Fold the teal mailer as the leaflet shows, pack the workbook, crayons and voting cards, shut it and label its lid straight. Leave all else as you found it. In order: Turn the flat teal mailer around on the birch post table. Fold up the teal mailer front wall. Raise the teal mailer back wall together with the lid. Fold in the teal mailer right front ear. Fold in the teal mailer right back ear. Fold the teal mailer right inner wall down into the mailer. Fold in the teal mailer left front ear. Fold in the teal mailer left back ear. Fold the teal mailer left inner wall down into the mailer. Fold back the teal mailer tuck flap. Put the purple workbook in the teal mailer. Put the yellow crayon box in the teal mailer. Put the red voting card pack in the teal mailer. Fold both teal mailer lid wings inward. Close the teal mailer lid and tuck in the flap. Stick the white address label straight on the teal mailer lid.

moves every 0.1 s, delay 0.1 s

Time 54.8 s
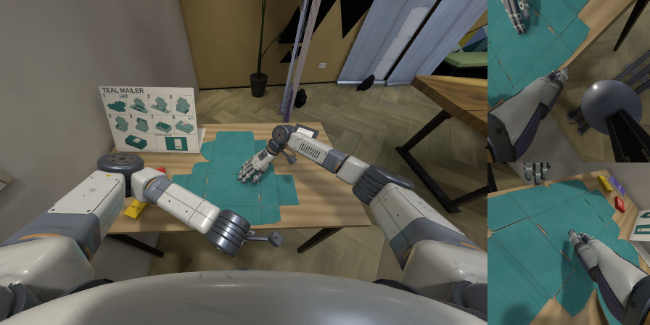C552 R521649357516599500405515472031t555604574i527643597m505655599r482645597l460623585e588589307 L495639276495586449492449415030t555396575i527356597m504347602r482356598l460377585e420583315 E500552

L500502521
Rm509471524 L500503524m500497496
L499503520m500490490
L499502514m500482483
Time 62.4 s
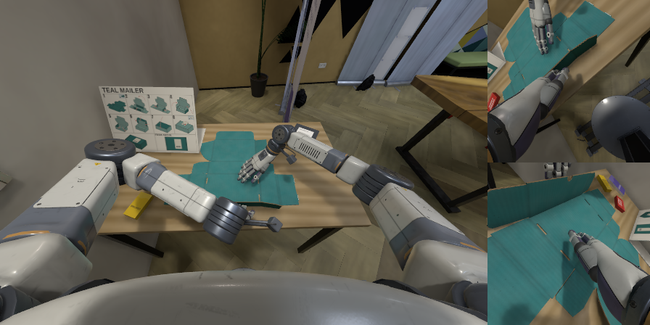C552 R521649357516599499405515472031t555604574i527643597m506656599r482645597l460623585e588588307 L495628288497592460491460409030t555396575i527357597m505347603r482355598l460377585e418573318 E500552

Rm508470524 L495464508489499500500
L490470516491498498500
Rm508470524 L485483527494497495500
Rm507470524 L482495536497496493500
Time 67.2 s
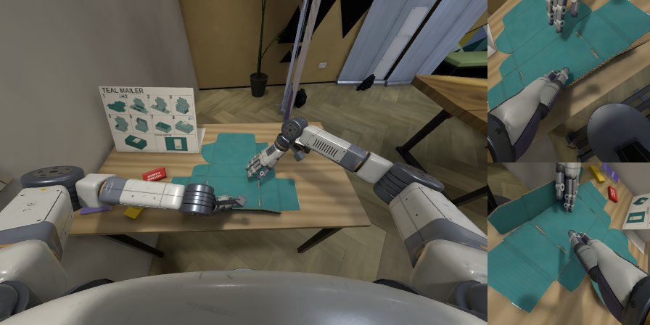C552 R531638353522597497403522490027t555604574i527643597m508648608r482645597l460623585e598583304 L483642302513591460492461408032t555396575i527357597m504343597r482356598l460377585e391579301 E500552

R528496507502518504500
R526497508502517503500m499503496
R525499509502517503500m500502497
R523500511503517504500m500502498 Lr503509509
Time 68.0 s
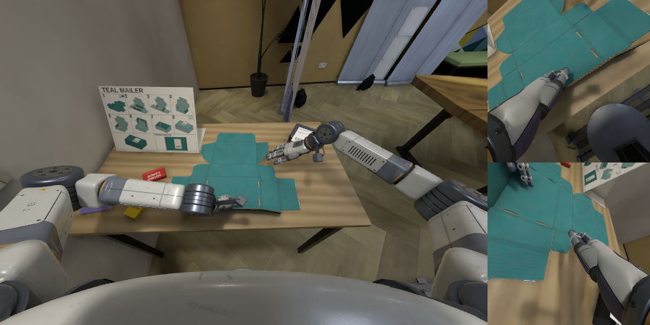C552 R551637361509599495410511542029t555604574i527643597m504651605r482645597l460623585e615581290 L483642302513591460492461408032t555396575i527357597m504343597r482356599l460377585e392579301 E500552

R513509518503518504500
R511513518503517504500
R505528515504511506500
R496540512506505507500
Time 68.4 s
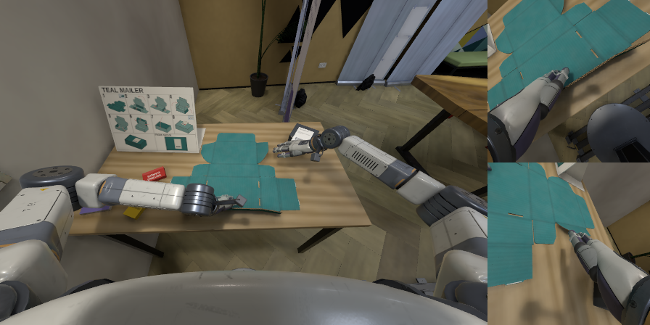C552 R556643370500600499424501565029t555604574i527643597m504651605r482645597l460623585e616585286 L483642302513591460492461408032t555396575i527357597m504343597r482356599l460377585e392579301 E500552

R485537510506496506500 Lr503507507
R477524511505489505500
R476513513504485505500
R480507514502482504500
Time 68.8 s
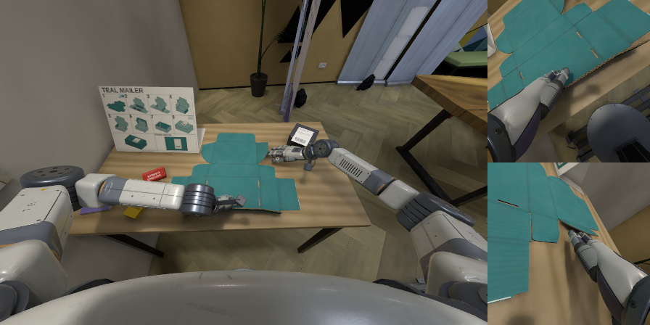C552 R548655374491599506417490554029t555604574i527643597m504651605r482645597l460623585e607593289 L483642302513591460492461408032t555396575i527357597m504343597r482356599l460377585e392579301 E500552

R485505515502481503500m500502497 Lr503506506
R486503516502481503500m500502497
R483500514501483504500i501501499m500502496
R478496513502484506500m500502496
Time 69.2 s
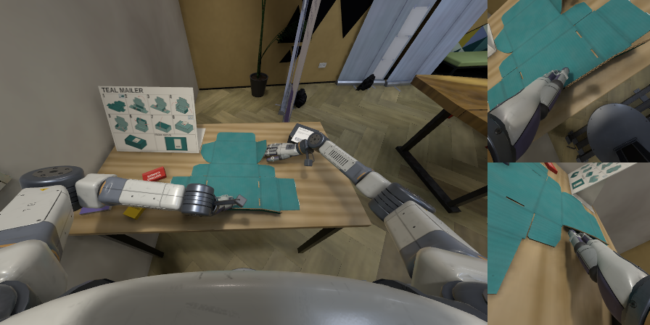C552 R542656380485599505407484533028t555604574i526642599m504651605r482645597l460623585e598594296 L483642302513591460492461408032t555396575i527357597m504343597r482356598l460377585e391579301 E500552

R478489508503488510500i501503497m500501499
R481482503503491514500i501503496m500500499 Lm494532526r503505505
R486477498501492515500i501503497
R488473494498492514500i502505494m500501498e497495505 Lm495532526r503504504
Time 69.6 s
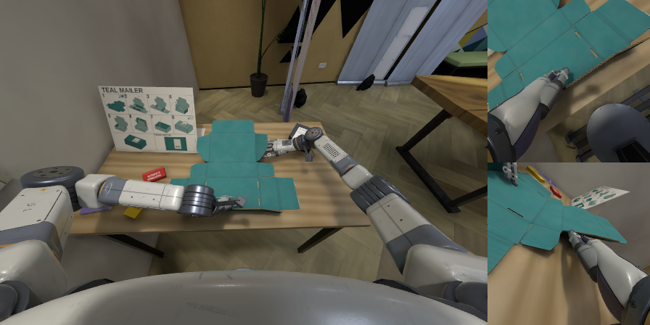C552 R534651382468595505407468516026t555604574i526639602m504650606r482645597l460623585e588595302 L483642302514591460493461408031t555396575i527357597m503343598r482357599l460377585e391579301 E500552

R491472490495491511500i502505494m500501499e501493504
R493473486494491508500t499501499i502505493m500505494e504495502 Lr503503504
R496476481493493505500t499501499i502506492e509498497
R497476479493494502500t495503498i503507491e514497494 Lm496532526r503503503
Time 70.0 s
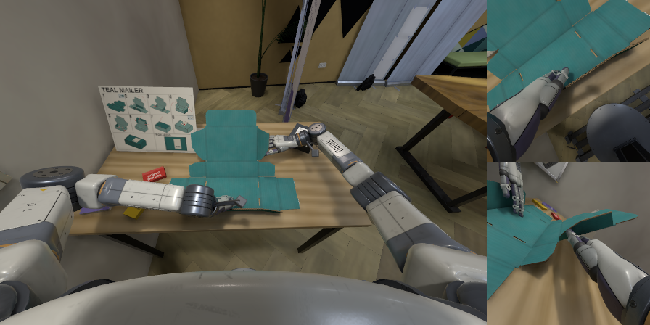C552 R531639375455589493411455506029t561601575i525640602m504650606r482645597l460623585e589593303 L483642302514591460493461408031t555396575i527357597m503343598r482357600l460377585e391580301 E500552

R498478476493494500500i504507490 Lr503503503
R498481474494494500500t490506497i505507490
R499483473494495500500t488507497i506507489 Lr503502502
R499485471494495499500t486508497i507507489
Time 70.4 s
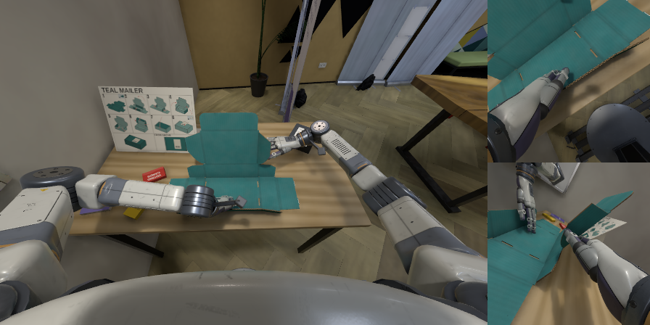C552 R531633365456589485410456502032t565599576i522641601m504651606r482645597l460623585e594593299 L483642302514591461493461408031t555396575i527357597m503343598r482357599l460377585e391580301 E500552

R499489469494494498500t485508496i508507489 Lm497532526
R499493469494494498500i510507489 Lr502501501
R498498469495495497500t482509496i513507489 Lr501500500
R497502469497495496500t484509495i515507488e515498488
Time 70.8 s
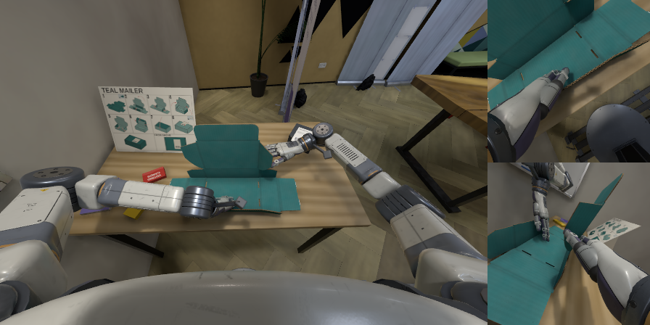C552 R531631352461589476408460499034t565598577i516644595m503651605r482645597l460623585e601594294 L484642301514591461493462408031t555396575i527357597m503344598r484357599l460377585e391580301 E500552

R496507469498495495500t483510494i517505490 Lm497532526
R494509470499495493500t482511494i519504491 Lm498532526r500499499
R493510476499495489500t481511493i520502494
R491508483500495484500t479511494i521500496 Lm501531525r499499499
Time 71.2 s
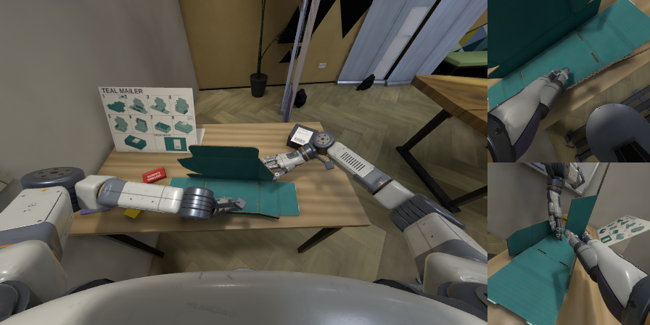C551 R532636341469592474406467496038t565599576i517652583m503651605r482645597l460623585e607594288 L483642301514591461494461408031t555396575i527357597m498345600r484356599l460377585e391580301 E500552

R488505492500495481500t476512494i521498499 Lm503530524r499499499
R485502499500495478500t474513493i520497502m502502497 Lm507529523
R484502505500496477500t472514492i518494506m503502497 Lm511529524r501499499
R484502509501497476500t470515491i516489514m503501497 Lm515529524
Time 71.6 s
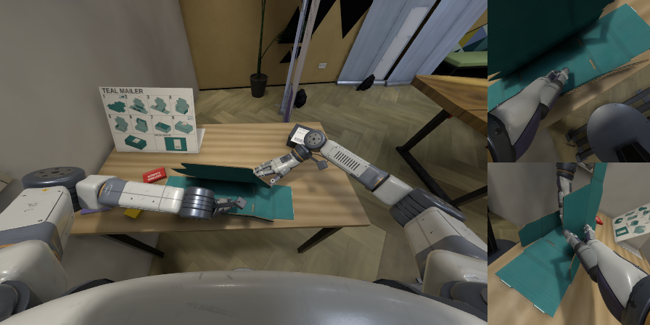C551 R531638339494597475401492490044t566596578i532658568m503653603r482645597l460623585e605591293 L482642301513591461497461408030t555396575i527357597m487347599r478356598l460377585e391580302 E500552

R483506510501498475500t469516490i511487520m503501497 Lm518529524r503499499
R488511510501499476500t493503498i498489518m502502496 Lm520529524
R498517506501500485500t507497502i497491516m500500499 Lm520529524r503499499
R505521503t508496503i495492514m499500499 Lm520529524r503499499
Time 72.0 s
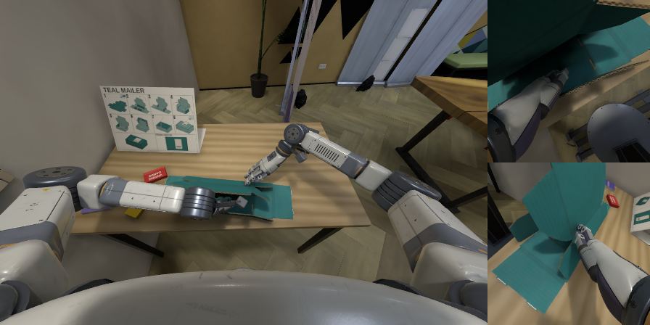C551 R528639342518595476402516489026t544609571i540649584m506652604r482645597l460623585e599588301 L483642301513591462497462408030t555396575i527357597m490346600r479356598l460377585e393580302 E500552

R508523500500499496500t505497503i496492512m499502497 Lm522529524
R508525499t506498501i496491512m499502497 Lm523529524
R509526498t505498501i496491513m499500500 Lm524529524
R509526498i495490515m499500500 Lm525529524
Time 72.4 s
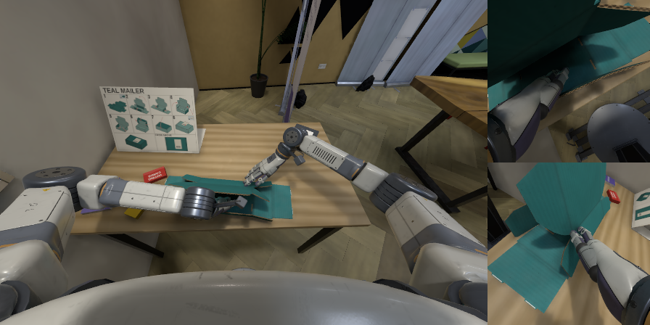C551 R528644344516596477401514490033t553605574i536650585m505656599r482645597l460623585e598590302 L482642302513591462499461408030t555396575i527357597m491346599r480356598l460377585e392580302 E500552

R508525498i494488517m498497502e498501502 Lm526530524
R507524498t501499500i493486519m498497503 Lm527530524
Ri493485521m498496504 Lm528531524
R506520497i494483522m499495505 Lm530531524
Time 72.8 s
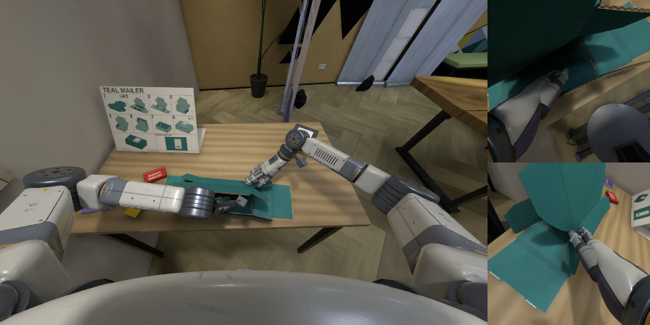C551 R529646344512596477401511491037t555604574i531653583m505659594r482645597l460623585e599590301 L482642302513591462499461408030t555396575i527357597m492346599r481355598l460377585e392580302 E500552

Rt501500500i493482523m499495505 Lm531531524
R506519497i492480524m499495504 Lm532531524
R505518496i494479524
R498512490499500487500i497477525 Lm532532524
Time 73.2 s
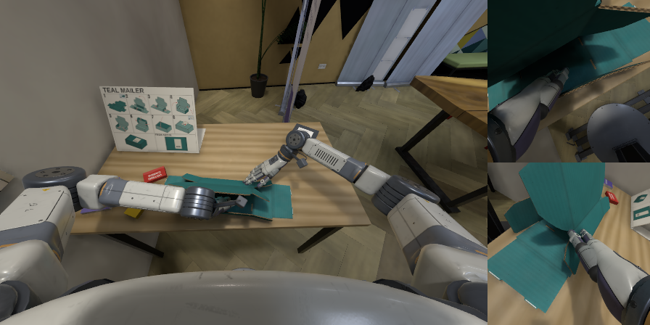C551 R529646344512597477401510491037t556604574i525651586m504660593r482645597l460623585e599590300 L482642302513591462499461408030t555396575i527357597m492345599r481355598l460377585e392580302 E500552

R490507483499502488500i498476526m500494506
R485504479499502489500i499475525m501494506
R483505478499501489500i503475522m502496505
R489513483i509478518m502496505
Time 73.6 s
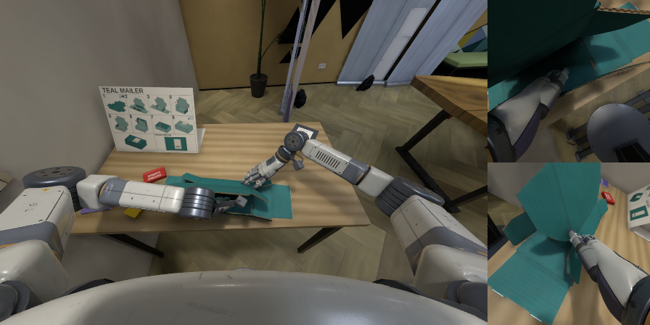C551 R524642339511596476401511498027t556604574i513640600m503653599r482645597l460623585e600590299 L482642302513591462500461408030t555396575i527357597m492346599r481355598l460377585e392580302 E500552

R497524487i513483514m501498504
R501530489i515481514m501501501
R502533489t501500499i516486512
R502532488i517483513
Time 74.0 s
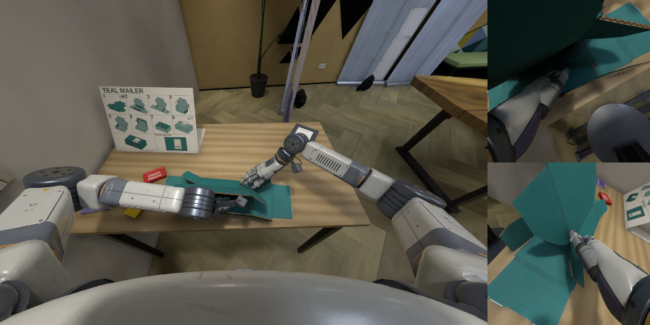C551 R523644339508597476400508502027t557604573i514639601m504653601r482645597l460623585e601591297 L482642302513591462500461408030t555396575i527357597m492345599r481355598l460377585e392580302 E500552

Rt499500501i518483514
Ri518483514m500499502
Ri519484513
R498525487t500499501i520484513m500498503
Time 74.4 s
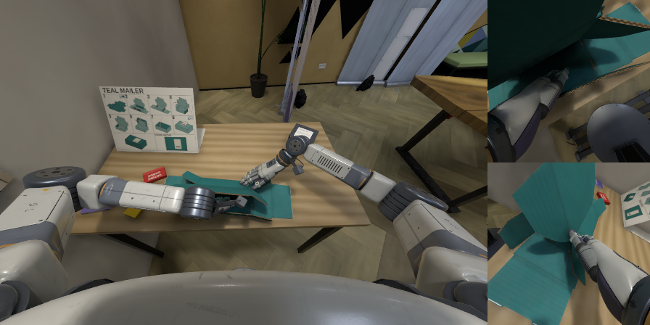C551 R524645339507597477400507503029t556604574i516642598m505656599r482645597l460623585e602592296 L482642302513591462500461408030t555396575i527357597m492345599r481355598l460377585e392580302 E500552

Rt501499501i521484513m500496505
R497522488497492485500t500499501i521483514
R495514492i522483514
R494504497t499500501i522483514m500496505
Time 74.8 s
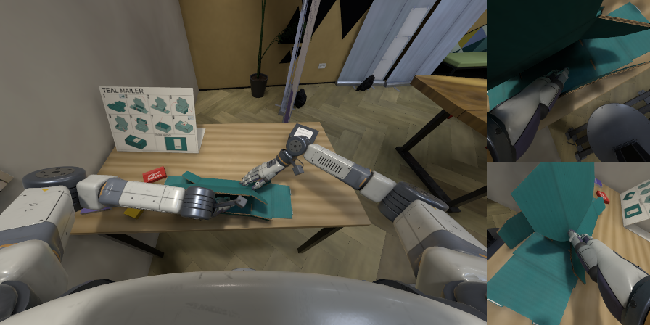C551 R524645339507597476400508504030t556604575i519642597m505655600r482645597l460623585e602592296 L482642302513591462500461408030t555396575i527357597m492346599r481355598l460377585e392580302 E500552

R494498501i523483513m500496505
R495494503499492488500t500501500m500498502
R496493500504491493500i520489507m500501499
R497494498510491498500t501500499i515491505m500502497
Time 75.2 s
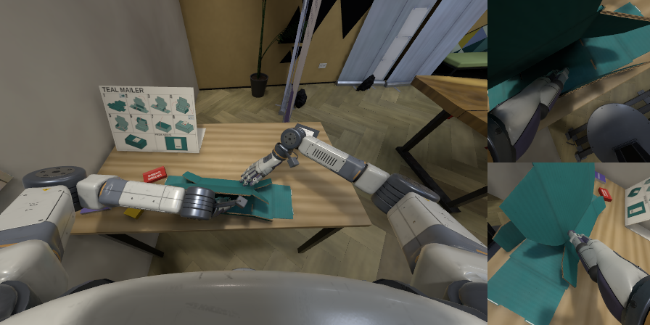C551 R523640341515596476401516501024t556603575i531634606m505651605r482645597l460623585e599589300 L483642301514591462499461408030t555396575i527357597m493346600r481355598l460377585e393580302 E500552

R498495499513491501500t499501500i515494502 Lr501500500
R498495501513492502500t500501500i512495501
R498496506512493503500i507501497
R500498510510494503500t499500500i506505494
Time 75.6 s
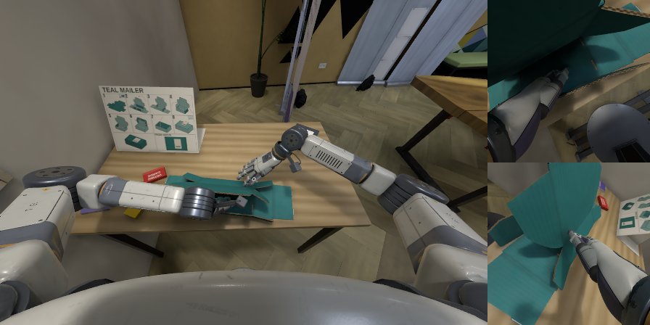C551 R521636343513599495401512497022t557603574i538628610m505653602r482645597l460623585e602588299 L482642301514591462499461408030t555396575i527357597m494346600r482355598l460377585e392580302 E500552

R501500514510494503500t495502500i501506495
R502500517510495504500t498501500i499508494e504497498
R502502518509497504500t499501500i497505496
R502504519509498504500i496504497
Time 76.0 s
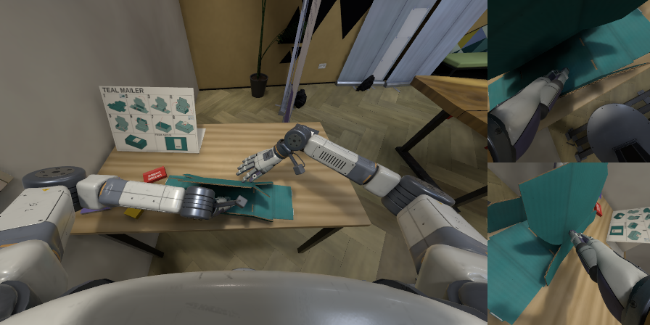C551 R521635349507599511401508492025t554604574i539636603m505653602r482645597l460623585e604588298 L482642301514591462499461408030t555396575i527357597m494346600r482355598l460377585e393580302 E500552

R502505518509498504500t501500500i495506495
R502504519509498504500i492506495
R502507521509498505500t502499500i492504496
R501511524509499505500i494501499
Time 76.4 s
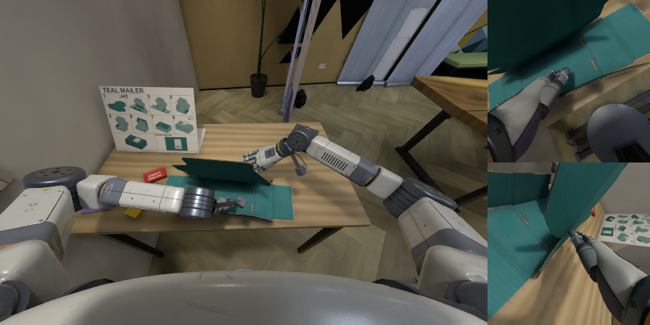C551 R521636357499597526401502490029t555604574i530643597m505653602r482645597l460623585e605589296 L482642301514591462499461408030t555396575i527357597m494346600r482355598l460377585e393580302 E500552

R501512523506499503500t501499500
R502512521i499500500
R502512518
R502513516
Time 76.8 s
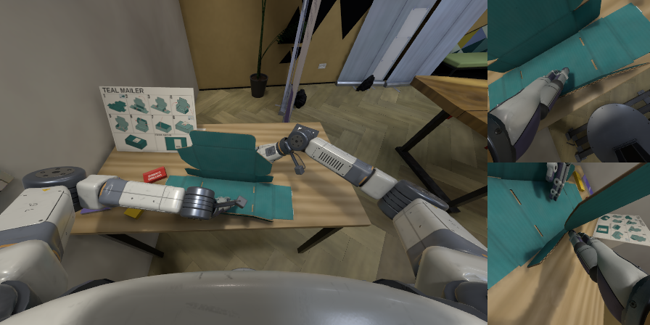C551 R521639365497595531401500489029t555604574i527643597m505653602r482645597l460623585e602591297 L482642301514591462499461408030t555396575i527357597m494346600r482355598l460377585e393580302 E500552

R502513513
R502514512
R501514510
R502514509t500501500
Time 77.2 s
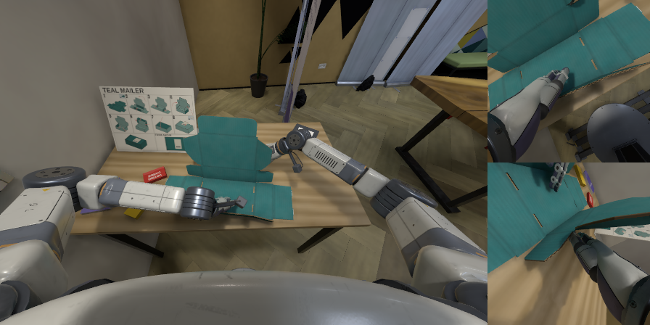C551 R522645370497595531401500489030t556603574i527643597m505653602r482645597l460623585e598593299 L482642301514591462499461408030t555396575i527357597m494346600r482355598l460377585e393580302 E500552

R502513508
R505512507499501500500
R523506506498503500500
R542500504496505499500
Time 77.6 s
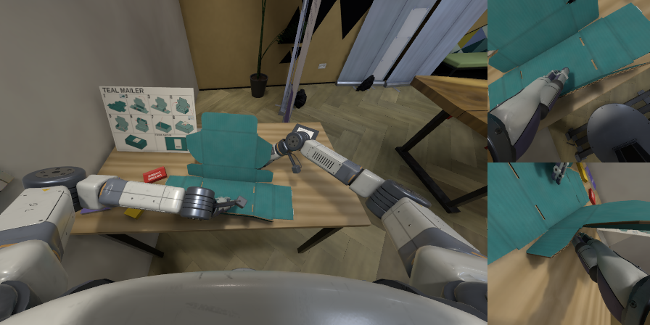C551 R526648371498595530400500491029t556604574i527643597m505653602r482645597l460623585e599594298 L483642301514591462499461408030t555396575i527357597m495346600r482355598l460377585e393580302 E500552

R549496498493509498500
R547494491491514498500e530486485
R543494487490516498500e530485484
R541493486489516498500 L503517495
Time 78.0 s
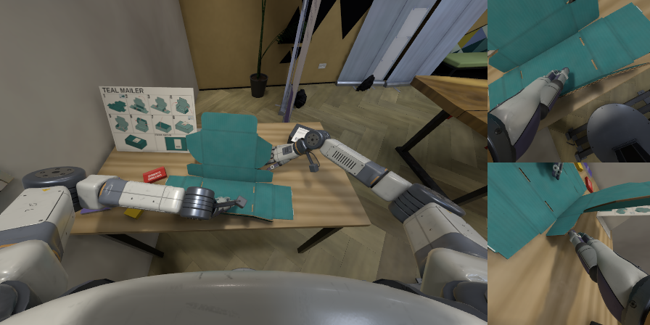C551 R543645368504598521400503506029t556604574i527643597m505653602r482645597l460623585e607590293 L482642301514591462499461408030t555396575i527357597m495346600r482355598l460377585e392580302 E500552

R535492484490516500500 L498510499
R529490481492517503500 L493503503
R521488477493517505500 L491499504m524530519
R515487475495517506500 L490496502m509525514
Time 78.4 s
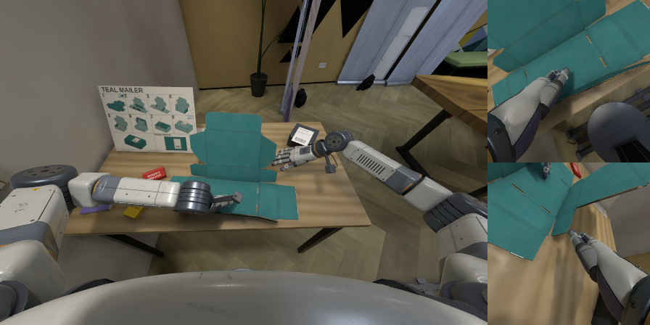C552 R558640356504600505405502532029t556604574i527643597m505653602r482645597l460623585e621582279 L479639303514589457495457410023t555396575i530357596m522360613r482355598l460377585e388576299 E500552

R511486474496517506500 L492494500m503517509
R508486473496517506500 L495492499i497500501m498507505
R505487472495517507500 L498487501m495491497
R502488471495517507500 L499482501m487477487e498487503
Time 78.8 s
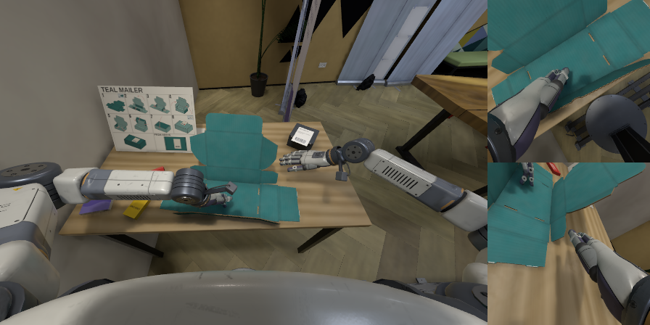C552 R561634346497600500415497553029t556604574i527643597m505653602r482645597l460623585e629578270 L477636303513585449493450414016t555396575i528356596m523376622r482355598l460377585e386573298 E500552

R498489470496517507500 L499480500i499500499m486477484e498487503
R495490469496517507500 L498479499i499499499m491486490e497487502
R491491467496517507500 L497474499i499500500m492492492
R487492466496517507500 L496469500500500500500m495495494
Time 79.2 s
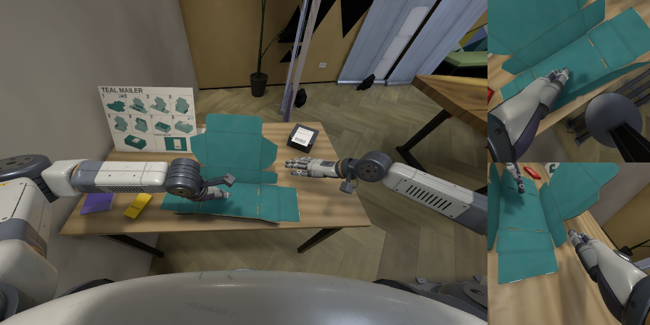C552 R559629333486599497432493573029t556604574i527643597m505653602r482645597l460623585e635569258 L476627302513584448492449415029t555396575i527355595m509351607r482355598l460377585e385569299 E500552

R482493466496517507500 L495468502502500500500m496496494
R478493468495517507500 L495470503506500500500m499497496
R474493471495517507500 L494479507510501499500m500497496
R471494477495517507500 L493490511513501499500
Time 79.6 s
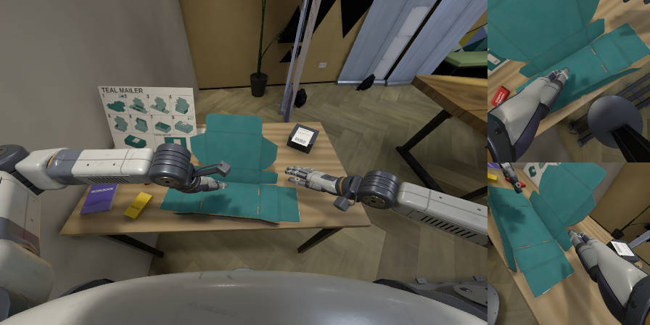C552 R549626317474596496456492589029t556604574i527643597m505653602r482645597l460623585e638563250 L474613304513589456492456410029t555396575i527356597m504350606r482355598l460377585e382561298 E500552

R468494493496518507500 L494497513512501499500
R465494509496518507500 L496500513509500499500
R462494516496518507500e473558527 L498501509505500499500
R459495515496517507500 L499501504
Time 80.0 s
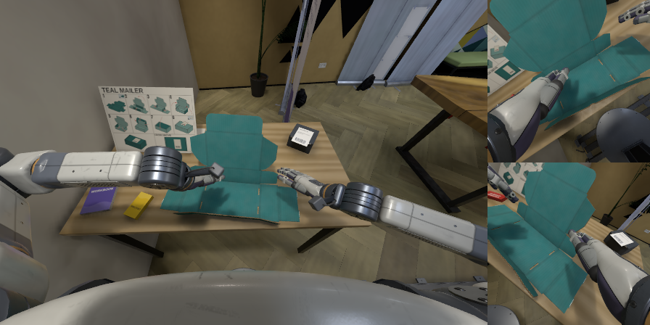C552 R536623317464593498478494597029t556604574i527643597m505653602r482645597l460623585e634575253 L472612310514593468491469405028t555396575i526356597m504350606r482355598l460377585e379560296 E500552

R457495510496517507500
R459495505496516506500
R467495501497513505500
R476496499498510503500 L500501500
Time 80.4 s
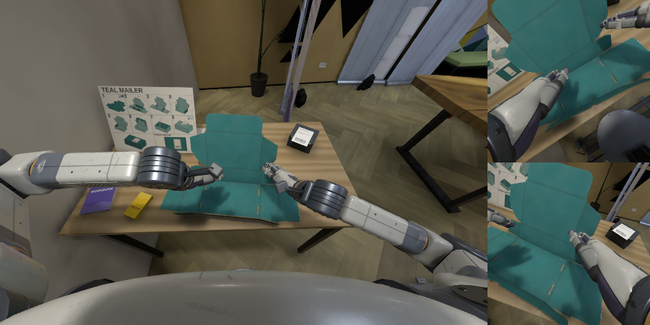C552 R517620321454589503505499600029t556604574i527643597m505653602r482645597l460623585e613603267 L472612310515594468491469405028t555396575i527356597m504350606r482355598l460377585e379560296 E500552

R487498499
R496500500500502501500
hold
hold
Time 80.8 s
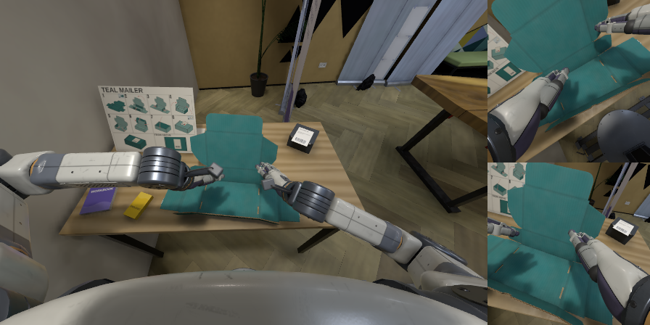C552 R514619321453588505510500599029t556604574i527643597m505653602r482645597l460623585e608607268 L472612310515594468491469405028t555396575i526356597m504350606r482355598l460377585e379560295 E500552

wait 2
R500500499 L500500499
R500500498 L500499498
hold
R500500499
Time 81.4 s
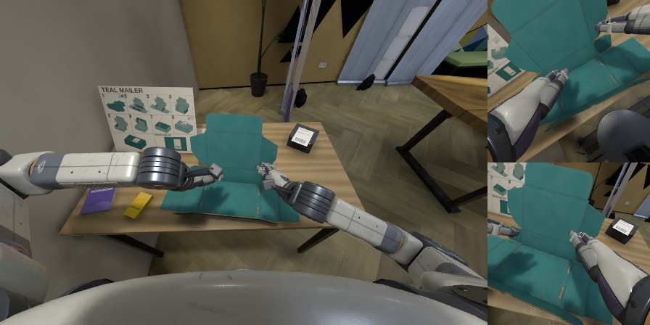C552 R514619321453588505510500599029t556604574i527643597m505653602r482645597l460623585e608607268 L472612309515594468491469405028t555396575i527356597m504350606r482355598l460377585e379560295 E500552

hold
hold
Lt502501500i500501501m500495494
Lt517516509i499509509m500500499r501501502
Lt522544528i497518517m500515511r502510509l502502503
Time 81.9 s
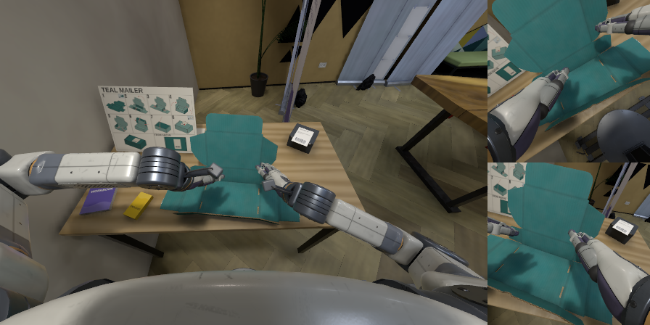C552 R514619320453588505510500599029t556604574i527643597m505653602r482645597l460623585e608607268 L472612309515594468491469405030t557397575i526357598m504348604r482355598l460377585e379560295 E500552

Lt504573543i496527521m500533519r503516514l505505506
Lt462589541i496525516m500536516r504529519l508511512
Lt441575523i497517509m500528508r503526514l509513512
Lt457543506i499511505r502520509l506509508
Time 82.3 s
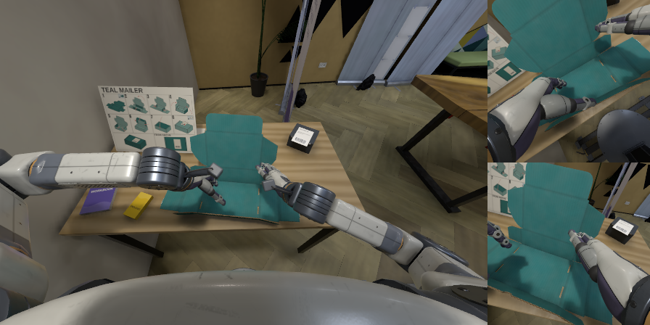C552 R514619320453588505510500599029t556604574i527643597m505653602r482645597l460623585e608607268 L472612309515594468491469405081t552481624i522387621m504384624r486379616l467385594e379560295 E500552

Lt480521497
Lt493508498l502505503
Lt493504499
Rt502499501i499499501
